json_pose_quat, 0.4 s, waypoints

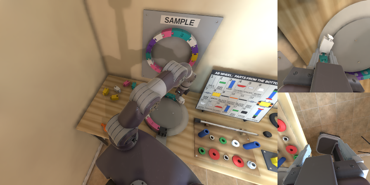R 197 -383 835, 0 0 -100, -90 -43 0, 94. L 561 112 791, 1 0 -100, -99 14 -1, 32. Base. Head 40 54. Camera -4 46 1496, 45 38 -81, 64 -77 0
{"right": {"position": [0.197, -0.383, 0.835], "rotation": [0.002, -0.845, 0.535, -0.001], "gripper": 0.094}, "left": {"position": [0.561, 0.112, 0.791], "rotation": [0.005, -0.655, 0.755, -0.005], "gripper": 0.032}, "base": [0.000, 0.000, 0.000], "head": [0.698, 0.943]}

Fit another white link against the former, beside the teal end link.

{"right": {"position": [0.198, -0.383, 0.835]}, "left": {"position": [0.560, 0.112, 0.773], "rotation": [0.001, -0.655, 0.755, -0.004], "gripper": 0.000}, "head": [0.695, 0.942]}
